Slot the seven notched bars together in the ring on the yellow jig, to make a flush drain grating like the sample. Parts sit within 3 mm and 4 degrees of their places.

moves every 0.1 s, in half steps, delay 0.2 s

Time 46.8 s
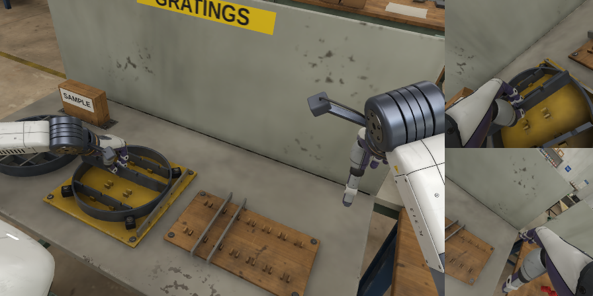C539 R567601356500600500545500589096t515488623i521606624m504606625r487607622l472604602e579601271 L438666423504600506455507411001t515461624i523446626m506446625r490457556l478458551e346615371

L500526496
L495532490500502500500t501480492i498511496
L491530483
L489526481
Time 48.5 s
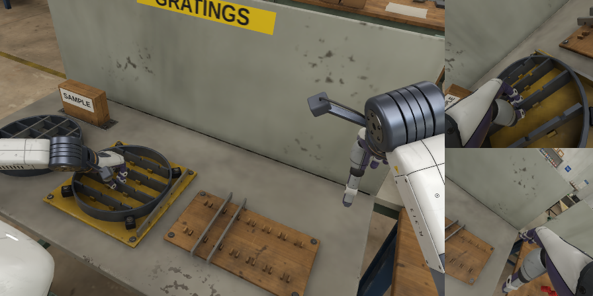C539 R567601356500600500545500589096t515488623i521606624m504606625r487607622l472604602e579601270 L437679420504600505451506413004t515463624i523444626m506445626r490457556l478458551e344620370

Lt500506500i500492499m500493500r500504504l500502505
Li500496499r500501505l500501504
L500490500t500501501r500501503l501502504
L500472500i500501500r500499504l501501504e500484498
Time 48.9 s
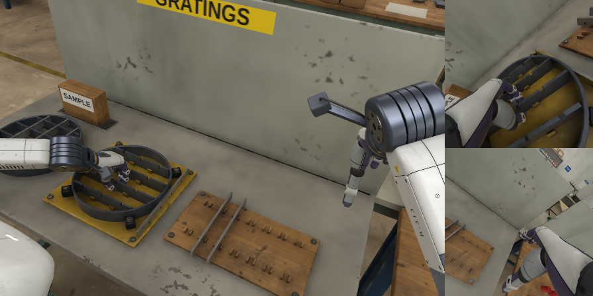C539 R567601356500600500545500589096t515488623i521606624m504606625r487607622l472604602e579601270 L437679420504600505451506413018t515470624i523436625m506437625r490459560l478460554e344620370

L502450498500504500500l501500504
L508436496500514500500r500500503
L520436493500526500500
L537444486500534500500r500501501l500500501
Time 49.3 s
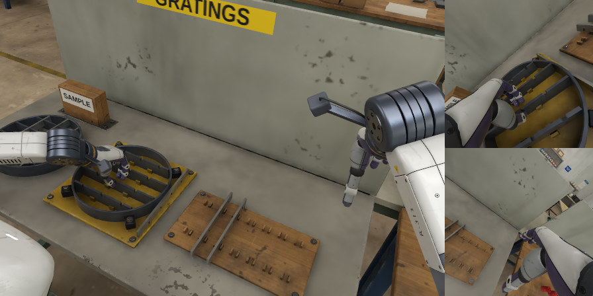C539 R567601356500600500545500589096t515488623i521606624m504606625r487607622l472604602e579601270 L438670419504600505448506415018t515470625i523437625m506437625r490459564l479461559e344617370

L553462481500538500500r500501501
L565476476500540500500r500501501
L569488474500540500500r500500501
L570496472500538500500e544486527
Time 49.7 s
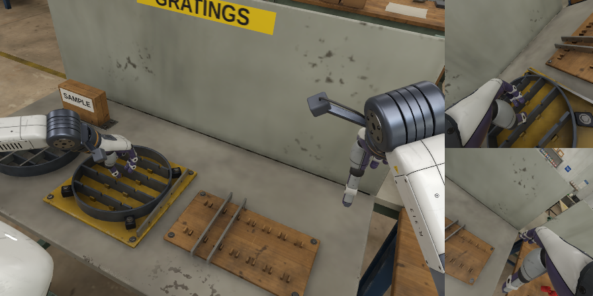C539 R567601356500600500545500589096t515488623i521606624m504606625r487607622l472604602e579601270 L447661416505600504428506431018t515470625i523437625m506437625r490460565l479461560e348614372

L568500472500538500500e548486527
L569500474500538500500
L569502474500540500500
L568500472500540500500
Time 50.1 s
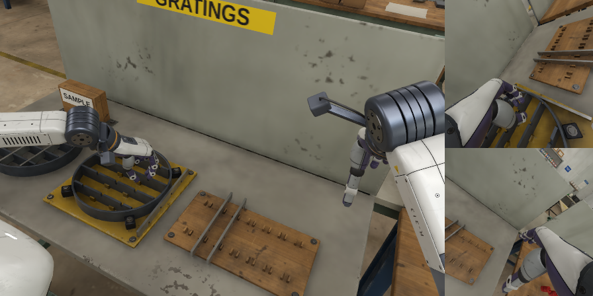C539 R567601356500600500545500589096t515488623i521606624m504606625r487607622l472604602e579601270 L462661410505600503412506453018t515470625i523437625m506437625r490460566l479461560e357611378

L569500474500538498500
L569500474500538500500
L568500472500538500500e563502522
L568500472500538500500e565502520
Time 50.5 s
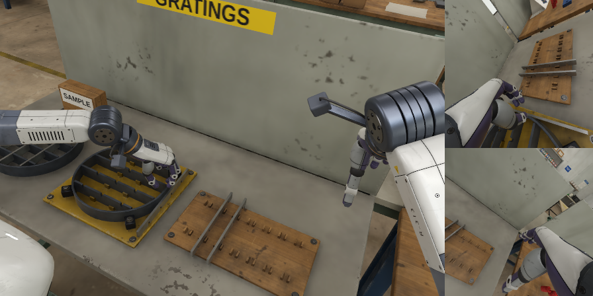C539 R567601356500600500545500589096t515488623i521606624m504606625r487607622l472604602e579601270 L476661405506600501402506479018t515470625i523437625m506437625r490460566l479461560e369612384

L569500474500538500500e571510520
L569500474500538500500e573514518
L569502474500538498500e573514514
L568506472500540498500
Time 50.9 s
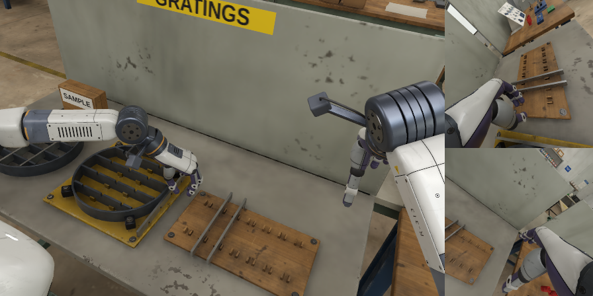C539 R567601356500600500545500589096t515488623i521606624m504606625r487607622l472604602e579601270 L490661399505600500400505506018t515470625i523437625m506437625r490460566l479461560e383614388

L567514474500540500500
L561528476500538500500
L547540481500534500500
L527544488500524500500
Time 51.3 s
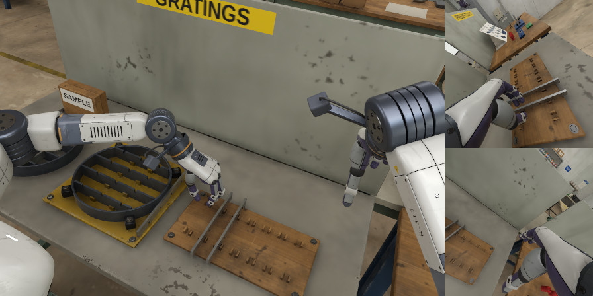C539 R567601356500600500545500589096t515488623i521606624m504606625r487607622l472604602e579601271 L503664394505600498406505533018t515470625i523437625m506437625r490460566l479461560e399619390

L512536495500516500500
L502520500
L500506500
hold
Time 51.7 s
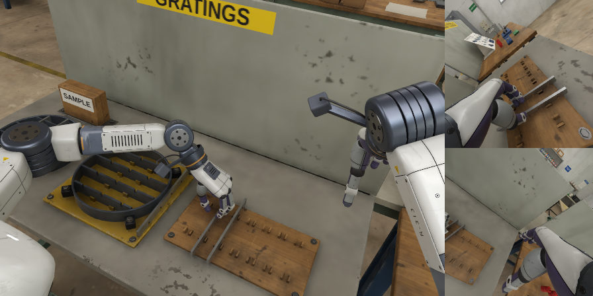C539 R567601356500600500545500589096t515488623i521606624m504606625r487607622l472604602e579601271 L507671392504600497411505545018t515470625i523437625m506437625r490460566l479461560e405624390

hold
L500522500
L500540502e500514500
L500548500
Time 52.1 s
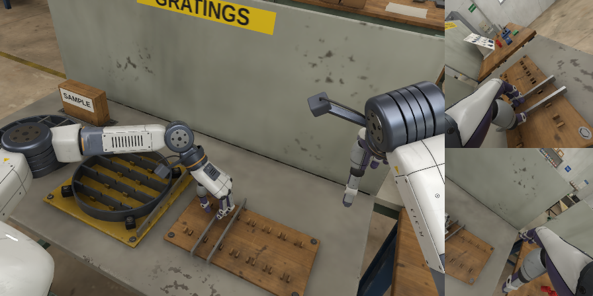C539 R567601356500600500545500589096t515488623i521606624m504606625r487607622l472604602e579601271 L507672392505600497411505545018t515470625i523437625m506437625r490460566l479461560e405625390

L502538500t500494500i500505500m500505500
L502526500
L500512500t500494500i500505500m500505500
Lt500495500i500505500m500505500
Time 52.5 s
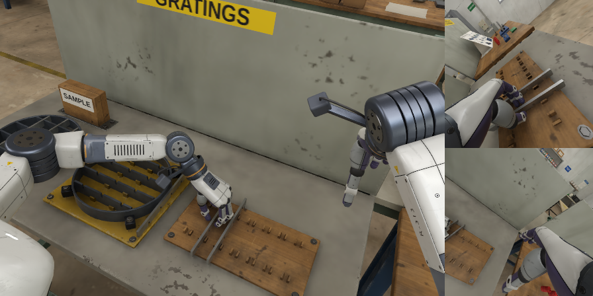C539 R567601356500600500545500589096t515488623i521606624m504606625r487607622l472604602e579601270 L507680392505600497411505545010t515466625i523440625m506440625r490460566l479461560e406629389

Lt500495500i500505500m500505500
Li500506500m500505500
Lt500495498i500503499m500502499
Lt501486494i498506497m499506496r500500498l500500498
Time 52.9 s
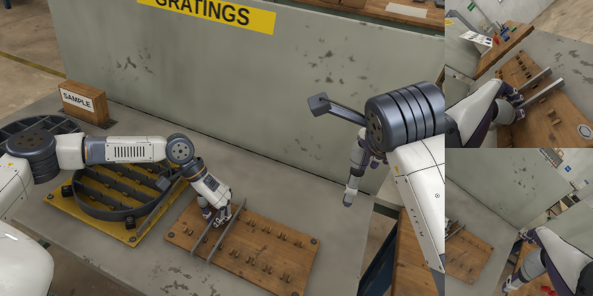C539 R567601356500600500545500589096t515488623i521606624m504606625r487607622l472604602e579601270 L507680392505600497411505545003t515463625i524445626m506444626r490460566l479461560e406629389

Lt502477490i497509495m499509494r500500497
Lt503477490i498511495m499510494r500500497l501500497
Lr500500497
Lr500500497l501499497
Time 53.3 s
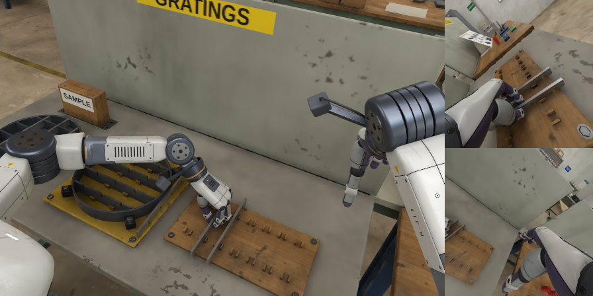C539 R567601356500600500545500589096t515488623i521606624m504606625r487607622l472604602e579601270 L507681392505600497411505545001t515461624i524445625m506445625r490460563l479461557e406629389

Lm500510495r500500497
Lr500500497l500500498
Lr500499497l500500498
L500496500
Lr499499498l500499498
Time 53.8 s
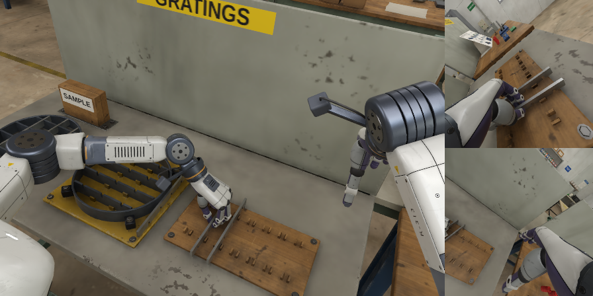C539 R567601356500600500545500589096t515488623i521606624m504606625r487607622l472604602e579601270 L507681393505600497411505545000t515461624i525445625m507445625r490460559l479460554e406629389

hold
hold
L500478498r500499499l500499499
L500452500
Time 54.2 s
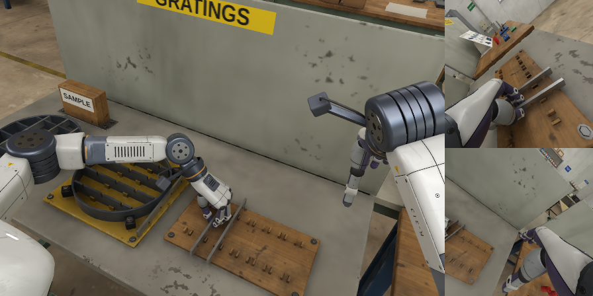C539 R567601356500600500545500589096t515488623i521606624m504606625r487607622l472604602e579601270 L507680393505600497411505545001t515461624i525445625m507445625r490459557l479459552e406629389

Re500500500 L498422502e496458500
L488408505e492454500
L461412518e466458500
L430436534e444476501
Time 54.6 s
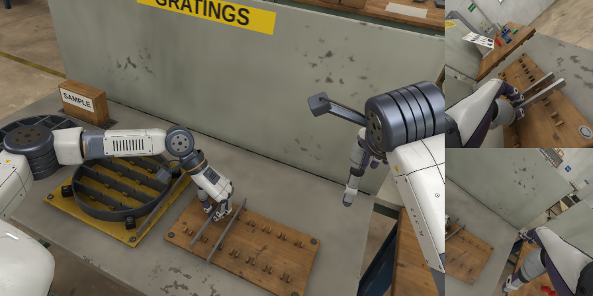C539 R567601356500600500545500589096t515488623i521606624m504606625r487607622l472604602e579601270 L507670393505600497411505545001t515461624i525445625m507445625r490458556l478458551e405622390

L409466548e422492499
L399486552e420502497
L397498552e419510493
L397498554500500498500e423508491
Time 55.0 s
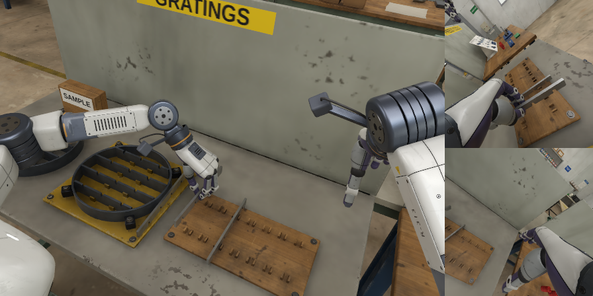C539 R567601356500600500545500589096t515488623i521606624m504606625r487607622l472604602e579601270 L492659400505600498411506545000t515461624i525445625m507445625r490458556l478458551e391619389

L397498552e429506488
L397500552498500500500e439506488
L397498552e443506485
L397498552e449502485
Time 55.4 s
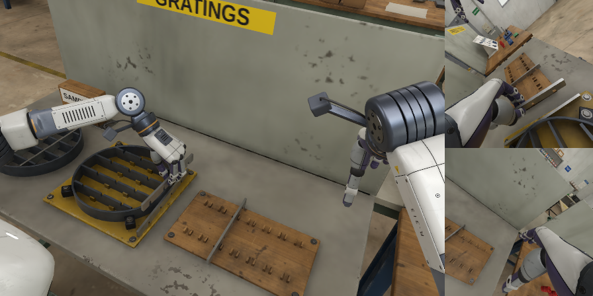C539 R567601356500600500545500589096t515488623i521606624m504606625r487607622l472604602e579601270 L471658410506600497411507545000t515461624i525445625m507445625r490458556l478458551e376621387

L399498552e455502485
L397498554500500500500e459502484
L397500552
L397504552
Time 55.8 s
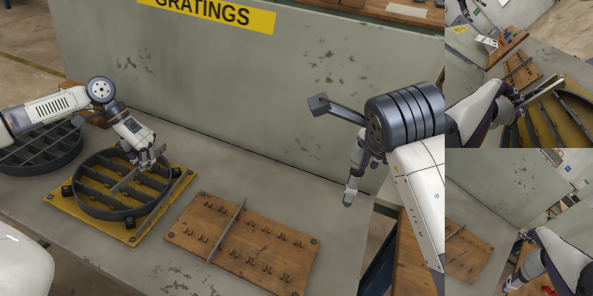C539 R567601356500600500545500589096t515488623i521606624m504606625r487607622l472604602e578602271 L451658421506600497411507545000t515461624i525445625m507445625r490458556l478458551e366622384

L407516548
L418530543500500500500
L446540527e490510497
L473542514
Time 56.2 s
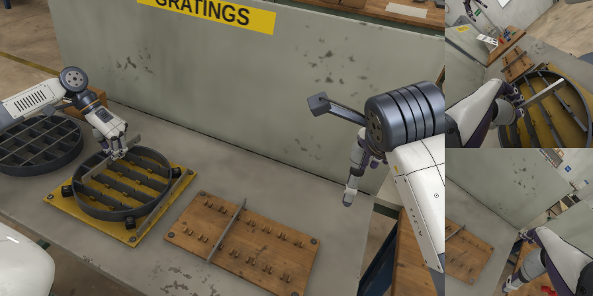C539 R567601356500600500545500589096t515488623i521606624m504606625r487607622l472604602e578602271 L430661431507600496411508545000t515461624i525445625m507445625r490458556l478458551e361624381

L492526502
hold
hold
Lt504478491i496512495r500499500
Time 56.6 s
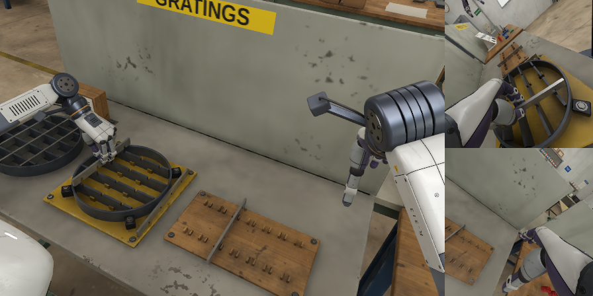C539 R567601356500600500545500589096t515488623i521606624m504606625r487607622l472604602e579601270 L425668434507600496411508545000t515461624i525445625m507445625r490458556l478458551e360626381

hold
L500502500
L502510500502496502500
L502518500504494502500
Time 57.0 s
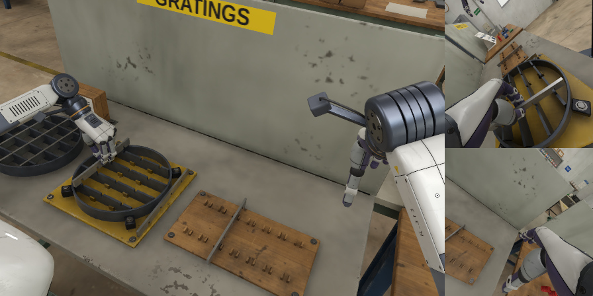C539 R567601356500600500545500589096t515488623i521606624m504606625r487607622l472604602e579601270 L425668434507600497411507545001t516461624i523445625m507445625r490457556l478458551e360626381

L500520498
L498520500
L500520500
L502520500
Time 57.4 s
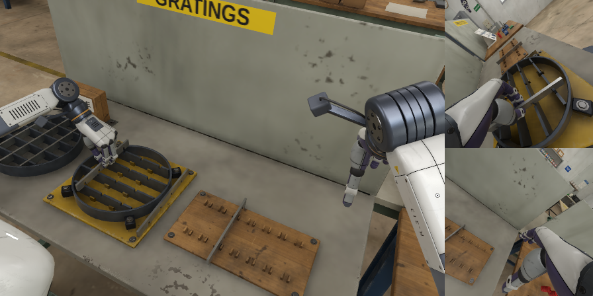C539 R567601356500600500545500589096t515488623i521606624m504606625r487607622l472604602e579601270 L425671434506600498410506543001t516460624i523445625m507445625r490457556l478458551e359627380

L500520500
L500518500
L500514500
L500508500
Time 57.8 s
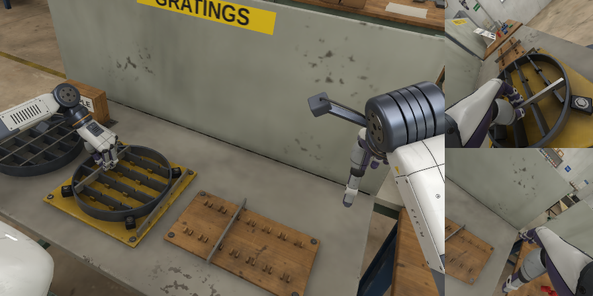C539 R567601356500600500545500589096t515488623i521606624m504606625r487607622l472604602e579601270 L425675434506600498410506543001t515461624i523445625m507445625r490457556l478458551e359629380

hold
hold
hold
Lt502489496i499506498m499506497
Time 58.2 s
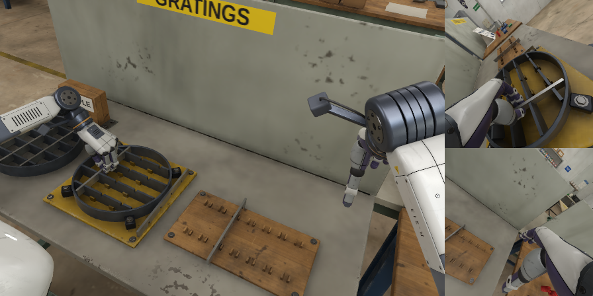C539 R567601356500600500545500589096t515488623i521606624m504606625r487607622l472604602e579601270 L425677434506600499410506543001t515461624i523445625m507445625r490457556l478458551e359629380

L500500500t500501500i500501500m500501500
Lt500502500i500498500m500498500
L500500500t500504500i500496500m500496500
Lt500507500i500492500m500492500r500501502l500501501
Lt500507500m500494500r500502504l500500503
Lt500504500i500496500r500501503l500501504
L500490500r500501506
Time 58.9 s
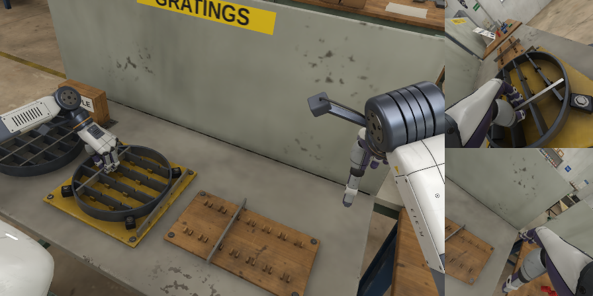C539 R567601356500600500545500589096t515488623i521606624m504606625r487607622l472604602e579601270 L425677434506600499410506543014t515467624i523439625m507438625r490458557l478459552e359629380

L500472500l501502504
L506450496r500501505
Re500500500 L521430489r500500502l501501503e504470504
L545430477r500500502l500500502e508468504
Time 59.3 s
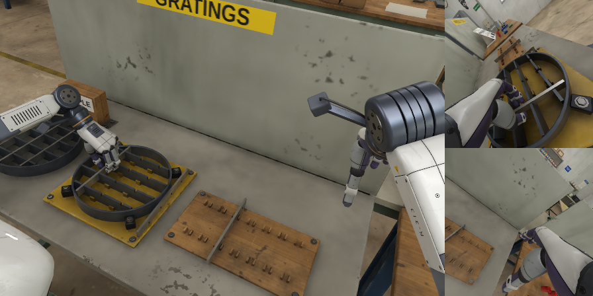C539 R567601356500600500545500589096t515488623i521606624m504606625r487607622l472604602e579601270 L425673434506600498410506543018t515470624i523437625m507437625r490460564l478460557e359628380

L572448464500502500500r500500501e516476507
L589474454
L599490450
L599498450
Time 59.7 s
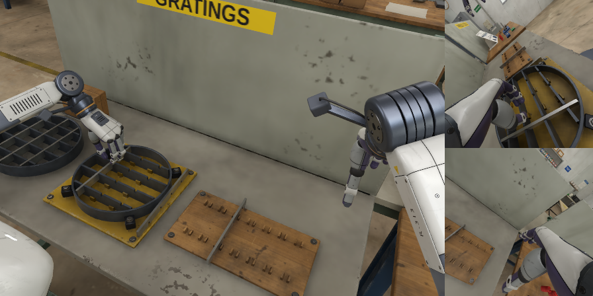C539 R567601356500600500545500589096t515488623i521606624m504606625r487607622l472604602e579601271 L436661428506600499410506543018t515470624i523437625m507437625r490460566l478461559e362623382

L597500450e539492516
L599500448498500500500
L599500448
L599500450500502500500
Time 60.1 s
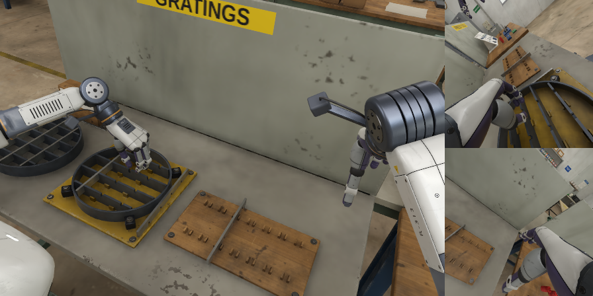C539 R567601356500600500545500589096t515488623i521606624m504606625r487607622l472604602e578601271 L456661418505600498410506543018t515470624i523437625m507437625r490460566l478461559e370622385

L597500450
L597500450e561492512
L597500448e565486510
L597498450e575488509
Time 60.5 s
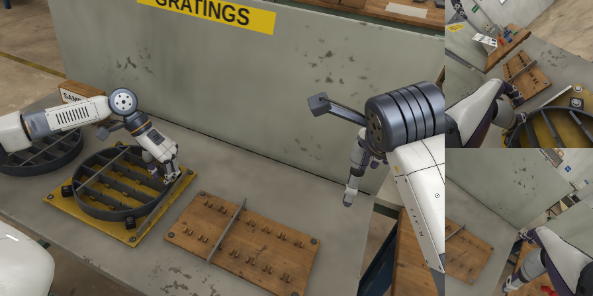C539 R567601356500600500545500589096t515488623i521606624m504606625r487607622l472604602e579601271 L476661408505600498410505544018t515470624i523437625m507437625r490460566l478461559e383622388

L599500450e576492505
L599502450e582494503
L597504450500502500500e586498499
L591510452e584500495
